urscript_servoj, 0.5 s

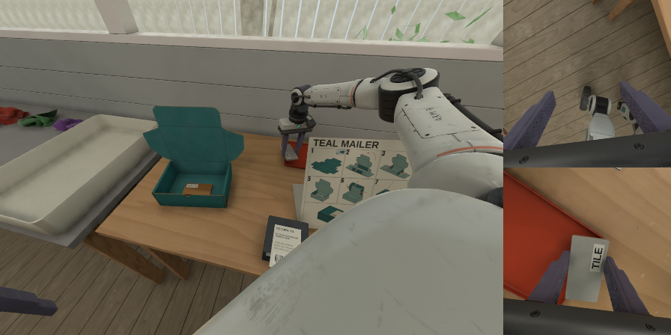R joints 97 58 -122 58 -72 69 21, 512 -535 853, 0 0 -100, 42 91 0, 52. L joints 112 67 -109 128 -82 86 -99, 350 270 971, 0 0 -100, 37 -93 0, 100. Torso joints 376. Base. Head -36 45. Camera 136 -48 1347, 57 -41 -71, -59 -81 0
servoj([1.6849, 1.0096, -2.1317, 1.0088, -1.2595, 1.2127, 0.3628]) # right
rq_move(151) # right
servoj([1.9630, 1.1652, -1.9011, 2.2372, -1.4323, 1.5016, -1.7208]) # left
rq_move(56) # left
set_torso([0.376])
set_base([0.000, 0.000, 0.0000])
set_head([-0.6263, 0.7846])

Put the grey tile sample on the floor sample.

servoj([1.7840, 0.9975, -2.1270, 1.3003, -1.3534, 1.2423, 0.3010]) # right
rq_move(171) # right
servoj([1.9617, 1.1664, -1.9021, 2.2388, -1.4348, 1.4997, -1.7204]) # left
set_torso([0.377])
set_base([0.000, 0.000, -0.0001])
